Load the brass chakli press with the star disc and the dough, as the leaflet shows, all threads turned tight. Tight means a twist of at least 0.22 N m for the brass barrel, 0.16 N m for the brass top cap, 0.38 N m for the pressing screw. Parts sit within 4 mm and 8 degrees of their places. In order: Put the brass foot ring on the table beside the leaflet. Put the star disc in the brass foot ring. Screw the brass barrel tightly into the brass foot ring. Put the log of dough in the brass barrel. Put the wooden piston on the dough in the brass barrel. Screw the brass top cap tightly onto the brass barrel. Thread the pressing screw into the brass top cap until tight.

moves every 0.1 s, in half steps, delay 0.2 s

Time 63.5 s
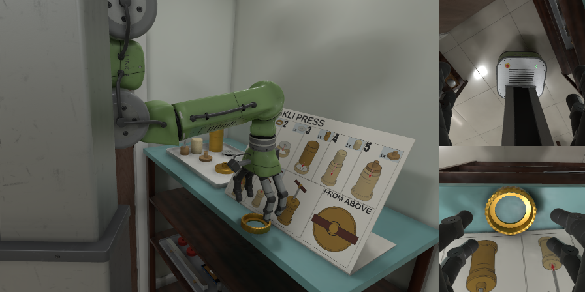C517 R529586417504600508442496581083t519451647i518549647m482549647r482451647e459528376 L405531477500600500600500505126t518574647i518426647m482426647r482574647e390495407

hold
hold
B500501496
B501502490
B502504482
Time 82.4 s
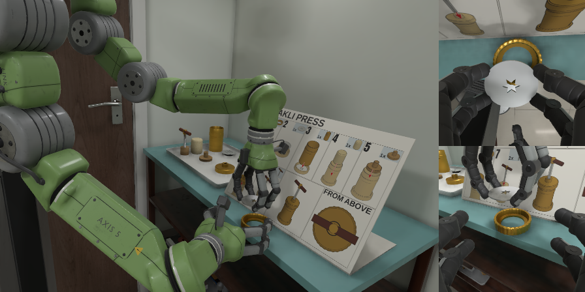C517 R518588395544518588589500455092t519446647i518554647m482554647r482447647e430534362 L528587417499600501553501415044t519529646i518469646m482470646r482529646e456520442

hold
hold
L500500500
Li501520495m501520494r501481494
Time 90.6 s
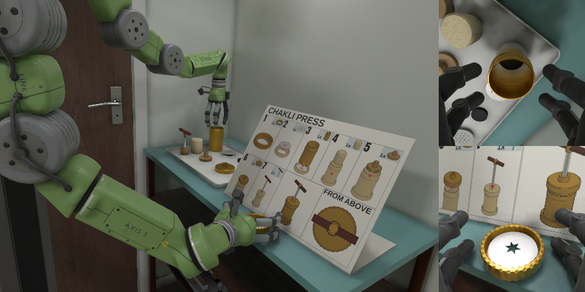C517 R529595417554517582583500445092t519446647i518554647m482554647r482447647e436535356 L501572565500600500539500592064t519540646i518460646m482460646r482540647e457508501

L501522496
L498518496
L497514497
L497508497
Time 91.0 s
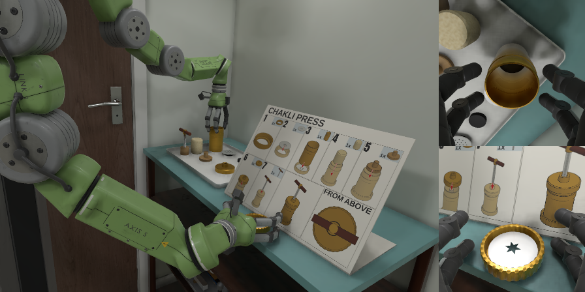C517 R529595417554517582583500445092t519446647i518554647m482554647r482447647e436535356 L502578564499600500539500592064t519540646i518460646m482460646r482540647e457509501

L499502499
hold
hold
Rm500491500r500509500
Rm500481500r500519500
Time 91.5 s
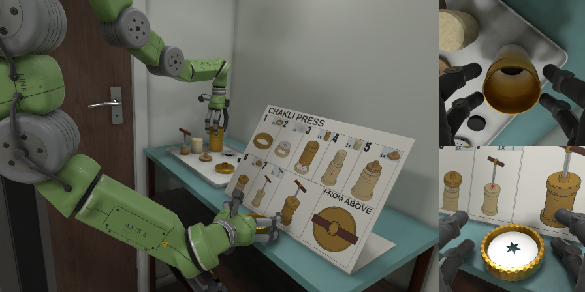C517 R529595417554517582583500445092t519446647i518554647m482554647r482447647e436535356 L502579564500600500539500592064t519540646i518460646m482460646r482540647e457509501

Rm500484501r500517501
Rm500481499r500519499
Rm500481498r500519498
hold
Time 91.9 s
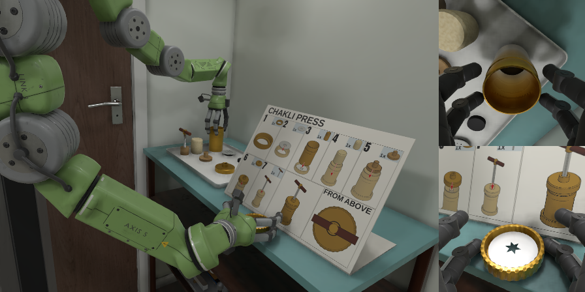C517 R529595416554517582583500445092t519446647i518554647m482542647r482458648e436535356 L502579564500600500539500592064t519540646i518460646m482460646r482540647e457509501

hold
Rm500482498
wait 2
Lt500495500i500505500m500505500r500495500
hold
Lt500495500i500505500m500505500r500495500
Lt500495500i500505500m500505500r500495500
Lt500495500i500505500m500505500r500495500
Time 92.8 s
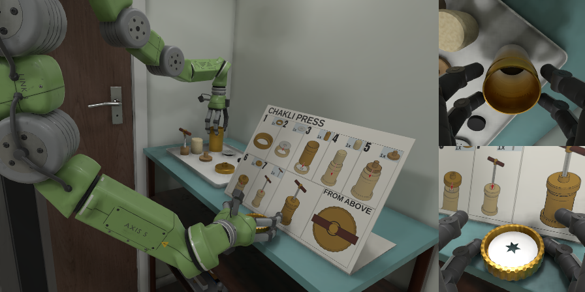C517 R529595417554517582583500445092t519446647i518554647m482542647r482458648e436535356 L502579564500600500539500592056t519536646i518464646m482464646r482537647e457509501

Lt500495500i500505500m500505500r500495500
Lt500495500i500505500m500505500r500495500
Lt500496499i500505499m500505499r500495499
Lt500488496i500518495m500518495r500482495
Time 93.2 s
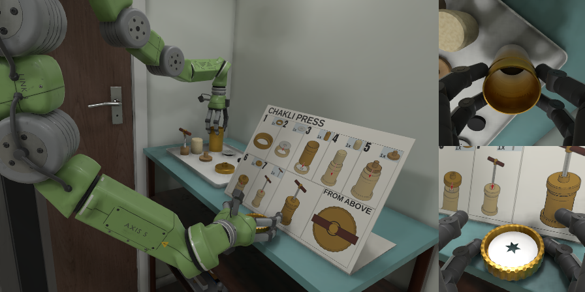C517 R529595417554517582583500445092t519446647i518554647m482542647r482458648e436535356 L502579564500600500539500592048t519531647i518468647m482468647r482532647e457509501

Lt499479493i500530490m500530490r500470490
L497492497t499477492i500533488m500533488r500467488
L498480496
L497462494501496499500
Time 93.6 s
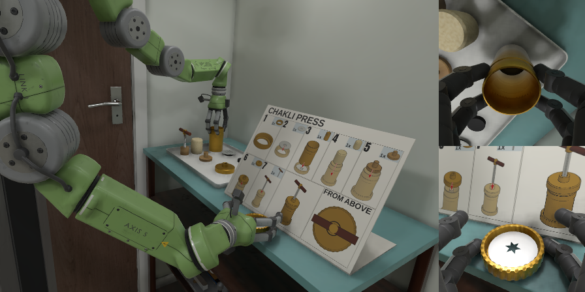C517 R529595417554517582583500445092t519446647i518554647m482542647r482458648e436535356 L501579564500600500539500592043t519529646i518470646m482470646r482530646e457509501

L492446488500490500500
L488432472500480500500
L489422447500470500500
L493426422500464500500
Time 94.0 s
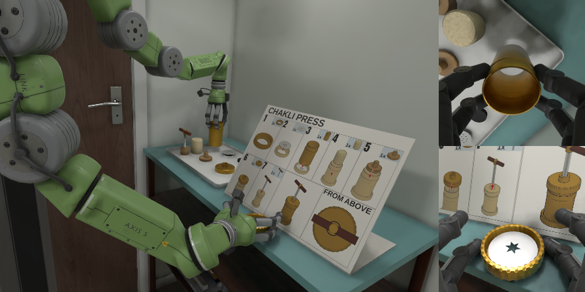C517 R529595417554517582583500445092t519446647i518554647m482542647r482458648e436535356 L500569562500600500532500595043t519529646i518470646m482470646r482530646e455510498

L501434405500460500500
L504446395497458500500
L508456391497458500500
L510464389499460501500
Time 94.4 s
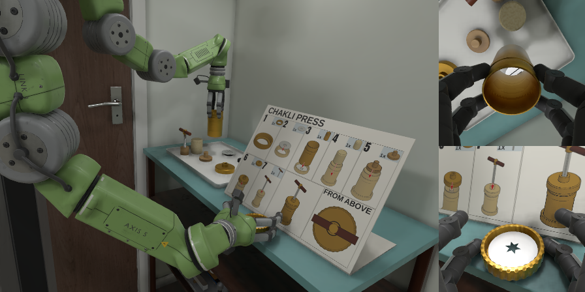C517 R529595416554517582583500445092t519446647i518554647m482542647r482458648e436535356 L500556544501600501505499600043t519529646i518470646m482470646r482530646e451513486

Re500500500 L513470386499460501500e481488438
Re499500501 L515474386497458500500e478476441
Re499500501 L515478383497458500500e477476446
L517482385497458500500e478482450
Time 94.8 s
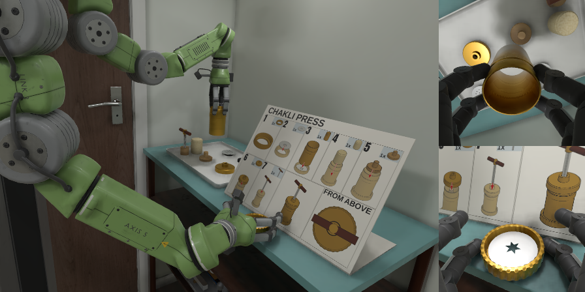C517 R529595417554517582583500445092t519446647i518554647m482542647r482458648e436535356 L503550521500600501475499597043t519529646i518470646m482470646r482530646e447512473

Re506496500 L517486385497458500500e477482454
Re503500500 L518488383497458500500e480482460
Re500504500 L518492383497458500500e482484464
L520494385497458500500e485488469
